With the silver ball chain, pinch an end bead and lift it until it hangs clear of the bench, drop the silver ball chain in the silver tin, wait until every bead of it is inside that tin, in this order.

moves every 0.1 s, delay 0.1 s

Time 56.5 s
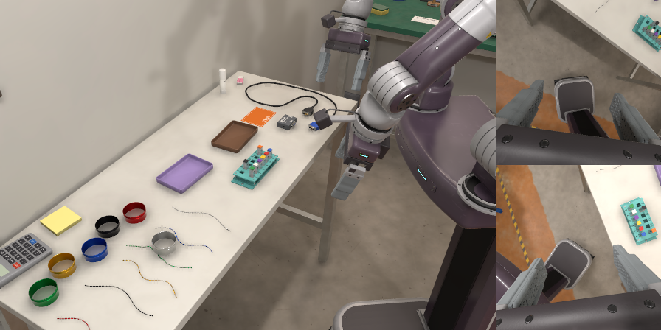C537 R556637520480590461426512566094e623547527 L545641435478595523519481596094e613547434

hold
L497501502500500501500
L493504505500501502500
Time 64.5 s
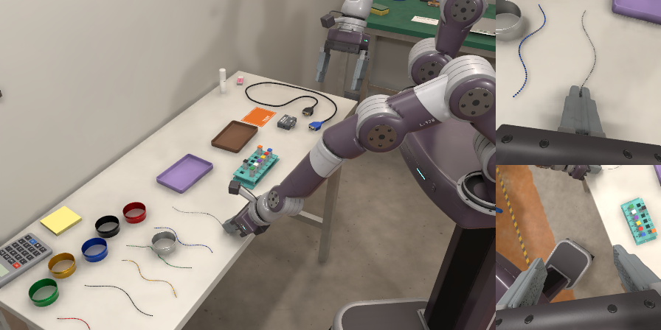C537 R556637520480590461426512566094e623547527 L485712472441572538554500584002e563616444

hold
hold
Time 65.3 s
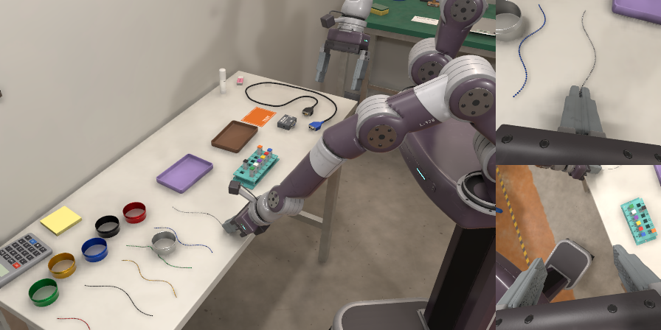C537 R556637520480590461426512566094e623547527 L485712472441572538554500584002e563616444

hold
hold
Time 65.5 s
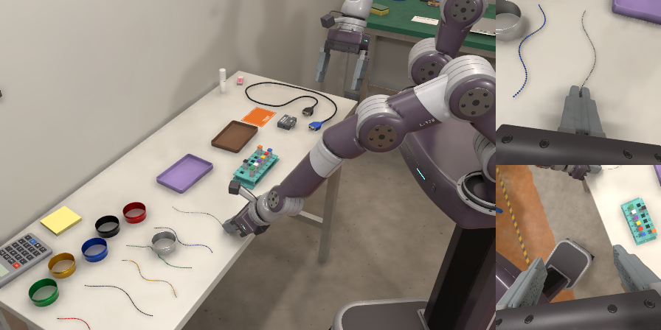C537 R556637520480590461426512566094e623547527 L485712472441572538554500584002e563616444

hold
hold
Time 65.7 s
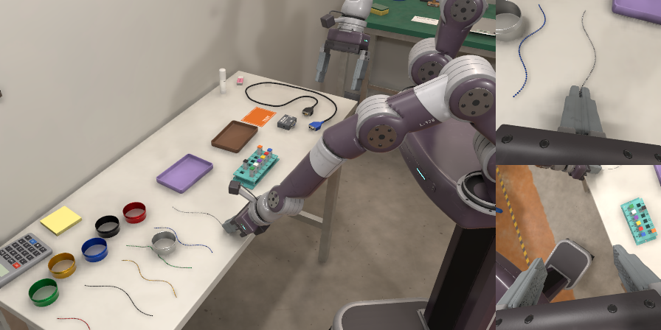C537 R556637520480590461426512566094e623547527 L485712472441572538554500584002e563616444

hold
hold
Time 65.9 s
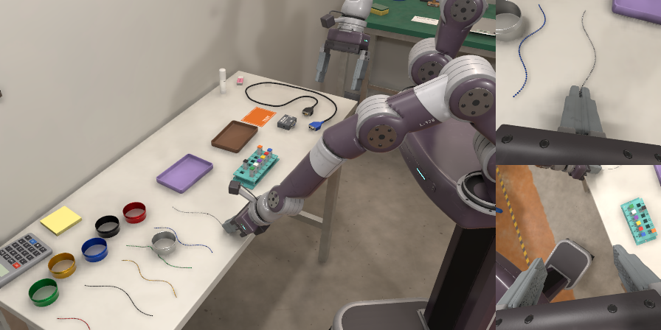C537 R556637520480590461426512566094e623547527 L485712472441572538554500584002e563616444

hold
hold
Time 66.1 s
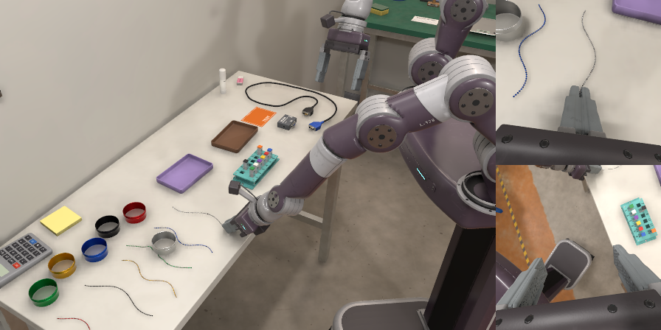C537 R556637520480590461426512566094e623547527 L485712472441572538554500584002e563616444

hold
hold
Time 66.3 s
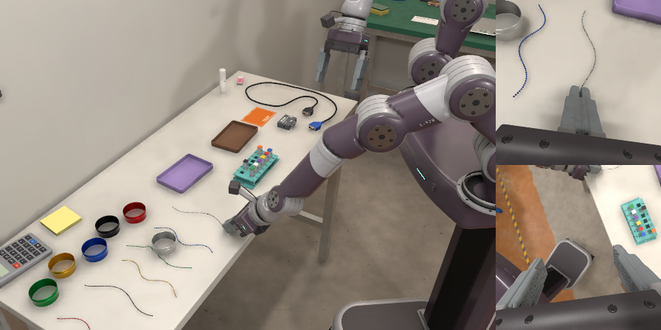C537 R556637520480590461426512566094e623547527 L485712472441572538554500584002e563616444

hold
hold
